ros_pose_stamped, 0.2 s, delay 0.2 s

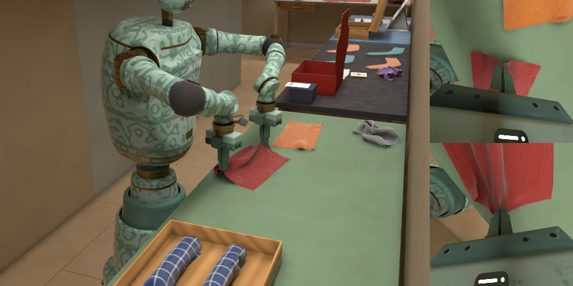R 336 -148 849, 0 1 -100, 96 -29 -1, 2. L 407 107 849, 0 -1 -100, 95 -31 0, 3. Base. Camera 805 -1502 1512, -32 87 -38, 94 34 0
right_pose: {position: {x: 0.3361, y: -0.1477, z: 0.8492}, orientation: {x: -0.803, y: -0.596, z: -0.002, w: 0.006}}
right_gripper: {position: 0.0022}
left_pose: {position: {x: 0.4069, y: 0.1068, z: 0.8486}, orientation: {x: 0.811, y: 0.585, z: -0.001, w: 0.003}}
left_gripper: {position: 0.0027}
base: {forward: 0.0000, left: 0.0000, turn_left: 0.000}

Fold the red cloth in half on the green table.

right_pose: {position: {x: 0.3526, y: -0.1466, z: 0.8903}, orientation: {x: -0.798, y: -0.603, z: -0.001, w: 0.006}}
right_gripper: {position: 0.0021}
left_pose: {position: {x: 0.4196, y: 0.1092, z: 0.8894}, orientation: {x: 0.805, y: 0.593, z: -0.003, w: -0.001}}
left_gripper: {position: 0.0013}
base: {forward: 0.0000, left: -0.0001, turn_left: 0.000}
